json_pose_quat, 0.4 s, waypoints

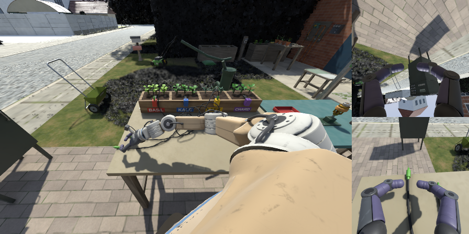R 560 -143 843, 65 51 -56, 62 -79 1, 24, tips 0 -21 130, 0 20 130. L 307 566 991, 57 3 -82, 7 99 8, 25, tips 0 21 130, 0 -20 130. Base. Head -46 40. Camera 80 -59 1362, 53 -55 -64, -72 -70 0
{"right": {"position": [0.560, -0.143, 0.843], "rotation": [0.151, -0.834, -0.291, -0.444], "gripper": 0.024, "thumb": [0.000, -0.021, 0.130], "index": [0.000, 0.020, 0.130]}, "left": {"position": [0.307, 0.566, 0.991], "rotation": [0.297, 0.044, 0.953, 0.029], "gripper": 0.025, "thumb": [0.000, 0.021, 0.130], "index": [0.000, -0.020, 0.130]}, "base": [0.000, 0.000, 0.000], "head": [-0.800, 0.699]}

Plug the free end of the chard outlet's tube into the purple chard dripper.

{"right": {"position": [0.585, -0.116, 0.800], "rotation": [0.155, -0.833, -0.292, -0.444]}, "left": {"position": [0.307, 0.566, 0.990], "gripper": 0.024, "index": [0.000, -0.021, 0.131]}}
